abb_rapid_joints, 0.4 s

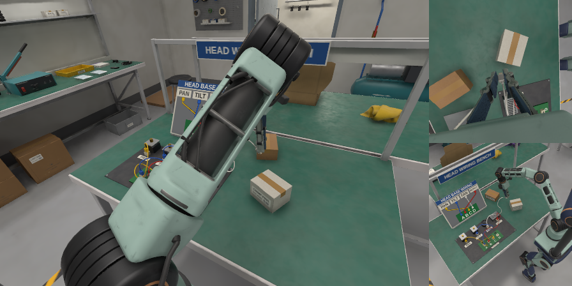R joints 18 55 45 68 -41 84 -69, 594 19 967, -19 -15 -97, -98 -8 20, 17. Torso joints 370. Base. Camera -6 -178 1408, 69 46 -56, 51 -86 -8
MoveAbsJ [17.8,55.2,44.8,68.3,-40.7,84.1,-68.6], vmax, fine, tool0;
g_MoveTo 16.8;
Set_torso [369.8];
Set_base [0.0,0.0,0.0];

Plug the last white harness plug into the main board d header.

MoveAbsJ [32.4,48.1,56.1,87.4,-23.2,66.0,-57.7], vmax, fine, tool0;
g_MoveTo 0.1;
Set_base [-0.1,-0.1,0.0];
